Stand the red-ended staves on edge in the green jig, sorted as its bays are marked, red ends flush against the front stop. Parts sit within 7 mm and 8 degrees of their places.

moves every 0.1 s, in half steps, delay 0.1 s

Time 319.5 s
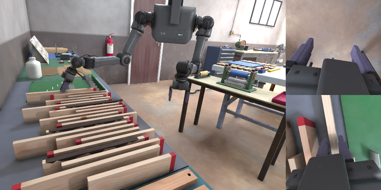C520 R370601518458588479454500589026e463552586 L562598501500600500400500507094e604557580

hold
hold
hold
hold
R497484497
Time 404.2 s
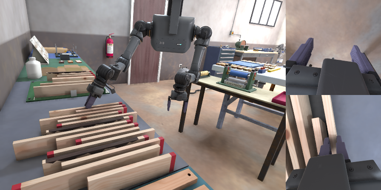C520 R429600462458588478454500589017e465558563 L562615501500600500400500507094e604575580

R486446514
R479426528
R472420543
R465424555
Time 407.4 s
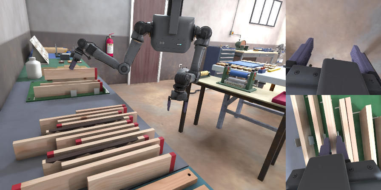C520 R362577578459588478453500588017e464572595 L562615501500600500400500507094e604575580

hold
R502516501
R502532501
R502540501
R501540503
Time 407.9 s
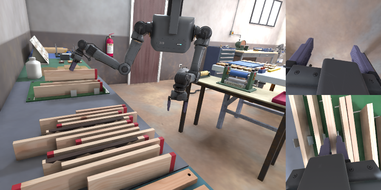C520 R362580578459588478453500588017e466572594 L562615501500600500400500507094e604575580

R501552503
R503566503
R507556505
R508538503
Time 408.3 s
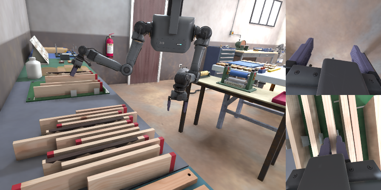C520 R363592579459588478453500588017e471573592 L562615501500600500400500507094e604575580

R504522501
R502512501
R502504501
hold
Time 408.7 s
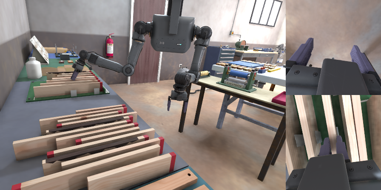C520 R364598579459588478453500588017e474574592 L562615501500600500400500507094e604575580

hold
hold
R500500500500500500510
R500500500500500500503
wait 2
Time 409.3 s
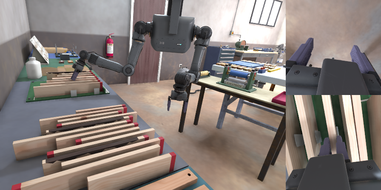C520 R364598579459588478453500588024e474574592 L562615501500600500400500507094e604575580

hold
hold
hold
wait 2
R503488503500500500506
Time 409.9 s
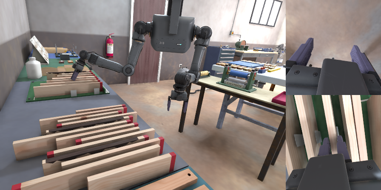C520 R364598579459588478453500588020e474574592 L562615501500600500400500507094e604575580

R509472503
R513462500
R520462492
R531476473
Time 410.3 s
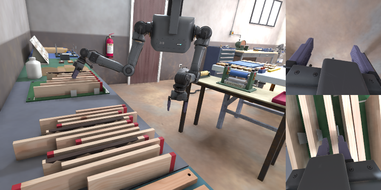C520 R366593580459588478453500588026e474574593 L562615501500600500400500507094e604575580

R548492451
R561500433
R567502422500500500500
R567500416
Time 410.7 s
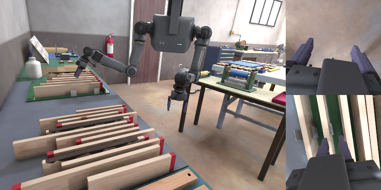C520 R376590570458588478453500588026e480577598 L562615501500600500400500507094e604575580

R568500414
R567500411
R567500411
R567498411
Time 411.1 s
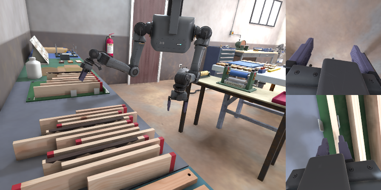C520 R391590551458588478454500589026e480578611 L562615501500600500400500507094e604575580

R565498411
R563500410
R562500408500502500500
R561498409
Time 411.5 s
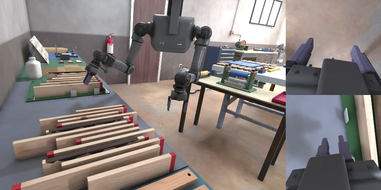C520 R405590532458588478454500589026e469575617 L562615501500600500400500507094e604575580

R559496409
R558498406
R558498406
R557498408498500499500
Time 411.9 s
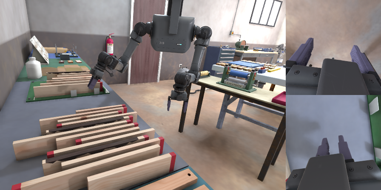C520 R419590512458588479455499589026e456570607 L562615501500600500400500507094e604575580

R555498407
R555498407
R556498405
R554504405
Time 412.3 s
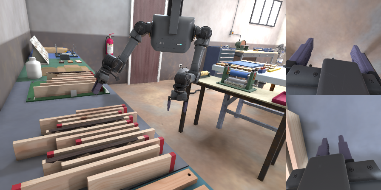C520 R432590491458588479455499589026e455566589 L562615501500600500400500507094e604575580

R553510407
R549518413
R543522422
R530520443
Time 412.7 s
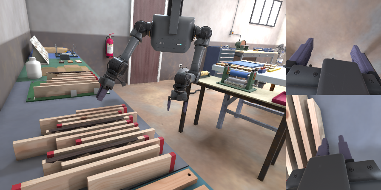C520 R443592471458588479455499589026e461561570 L562615501500600500400500507094e604575580

R513514464
R504506484
R499502496500502500500
hold
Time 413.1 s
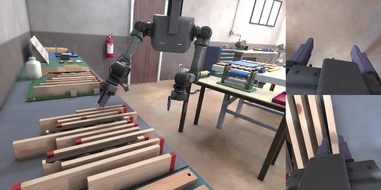C520 R447595462458588479455500589026e466558562 L562615501500600500400500507094e604575580

hold
R500508500
R500516500
R501518503
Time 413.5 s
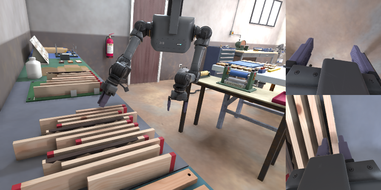C520 R447596462457588479456500590026e466557562 L562615501500600500400500507094e604575580

R501514503
R500508500
hold
hold
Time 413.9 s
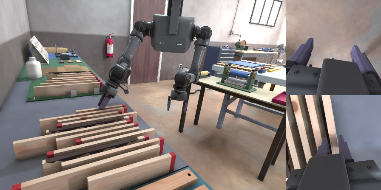C520 R447599462457588479456500590026e467558562 L562615501500600500400500507094e604575580

hold
R500500500500498500474
hold
hold
hold
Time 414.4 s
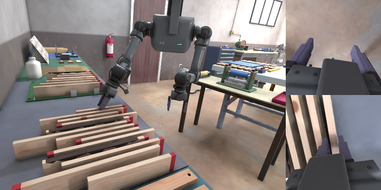C520 R447599462458588479455500589026e467558563 L562615501500600500400500507094e604575580

hold
hold
hold
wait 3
R496486499
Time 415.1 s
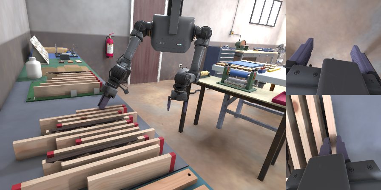C520 R447599462458588479455500589017e467558563 L562615501500600500400500507094e604575580

R489468500
R479442511
R469424527
R458420544
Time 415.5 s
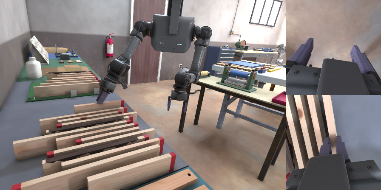C520 R444590464458588479455500589017e465557563 L562615501500600500400500507094e604575580

R452426557
R446440567
R438456575
R432476580500500500500
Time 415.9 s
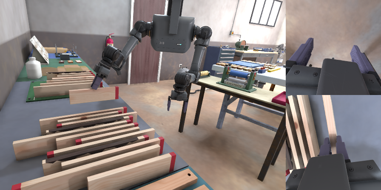C520 R433575477458588479455500589017e456558571 L562615501500600500400500507094e604575580

R430490581
R428498580
R424500579
R423500576
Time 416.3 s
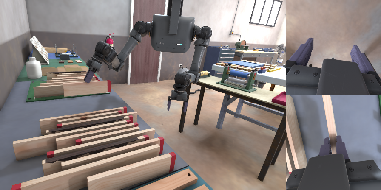C520 R417573494458588478454500589017e452563585 L562615501500600500400500507094e604575580

R424500574
R422500574
R420500573
R419500570
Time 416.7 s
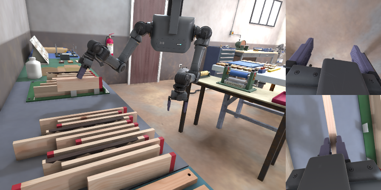C520 R400573511458588478454500589017e453567595 L562615501500600500400500507094e604575580

R419498570
R422500574
R429500578
R439500584
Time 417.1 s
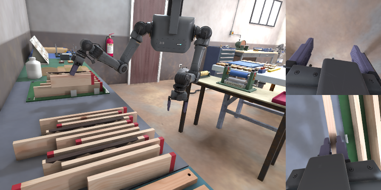C520 R383573527458588478454500589017e457569597 L562615501500600500400500507094e604575580

R445500591500498500500
R449500594
R451500593
R451498593
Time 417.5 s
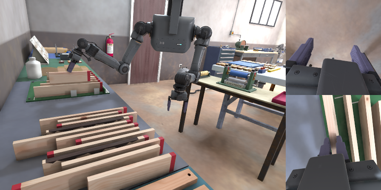C520 R371573548459588478453501588017e461571597 L562615501500600500400500507094e604575580

R451498593
R450498595
R450498595
R450498595
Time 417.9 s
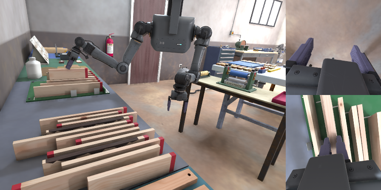C520 R360573569459588478453501588017e460570595 L562615501500600500400500507094e604575580

R452498595
R458498597
R465500600502500501500
R483502605
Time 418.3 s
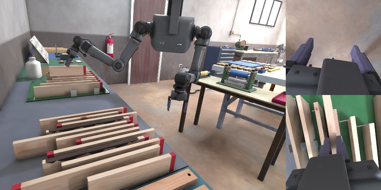C520 R350573590459588478453501588017e454567594 L562615501500600500400500507094e604575580

R498504606
R507506603
R512508596500500500500
R522508580
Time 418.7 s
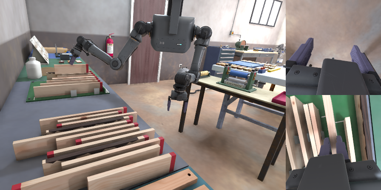C520 R350574613458588478453500588017e449565596 L562615501500600500400500507094e604575580

R532506559
R523502530
R507500509
hold
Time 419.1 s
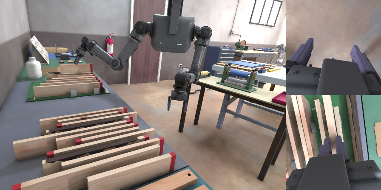C520 R355575624458588478453500588017e450565597 L562615501500600500400500507094e604575580

hold
R501514498
R503530499499500502500
R504536501
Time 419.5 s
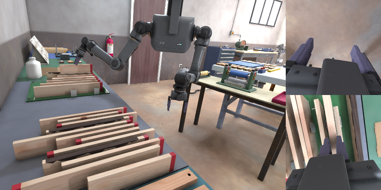C520 R354577624458588478453500588017e450565597 L562615501500600500400500507094e604575580

R503538503499500504500
R502550505
R505562504499500502500
R507554505499500502500
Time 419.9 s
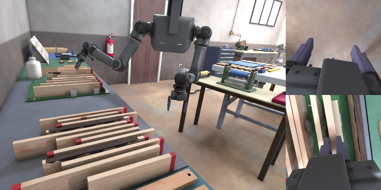C520 R355588624457587477453500588017e453566594 L562615501500600500400500507094e604575580

R507536505
R503522503
R502512501
R502504501
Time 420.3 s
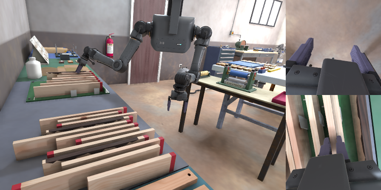C520 R356595625456587477453500588017e456567592 L562615501500600500400500507094e604575580

hold
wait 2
R498500499500500500510
R498500499500500500503
hold
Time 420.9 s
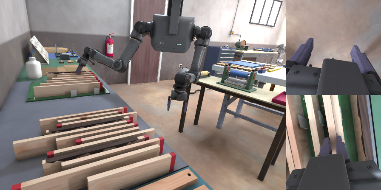C520 R356596625456587477453500588017e456567592 L562615501500600500400500507094e604575580

hold
hold
hold
hold
R501490498500500500506
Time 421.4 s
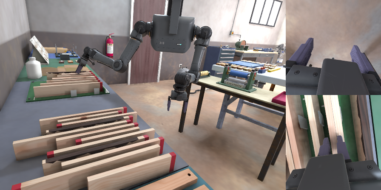C520 R356596625456587477453500588020e456567592 L562615501500600500400500507094e604575580

R504478495
R509472480
R515476459
R527488431
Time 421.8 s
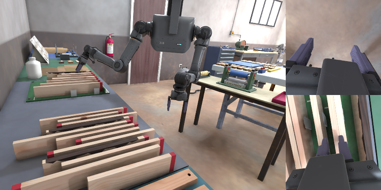C520 R358591622456587477453499588026e457568591 L562615501500600500400500507094e604575580

R534496412
R540500402
R542502398
R540502397
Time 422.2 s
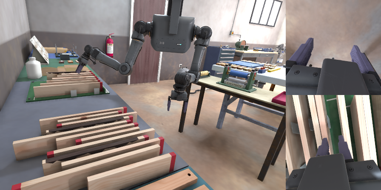C520 R366590602456587477453499588026e469571587 L562615501500600500400500507094e604575580

R540500397
R540498397
R540500397
R540500397
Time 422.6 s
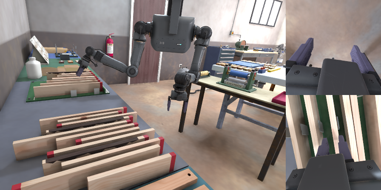C520 R374590580456587477453499588026e482576592 L562615501500600500400500507094e604575580

R540500397
R540500397
R538498397
R538498397
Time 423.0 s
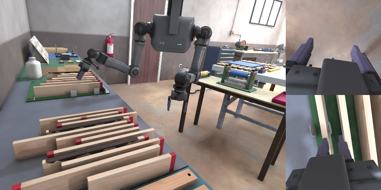C520 R384590557456587477453499588026e484578604 L562615501500600500400500507094e604575580

R538498397
R540498397
R540498397
R538498397
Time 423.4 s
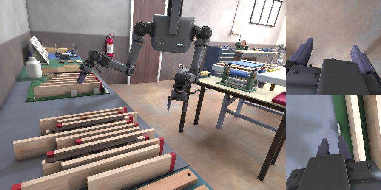C520 R393590534456587477453499588026e473576611 L562615501500600500400500507094e604575580

R539498395
R539498395
R540500397
R540500397499500497500
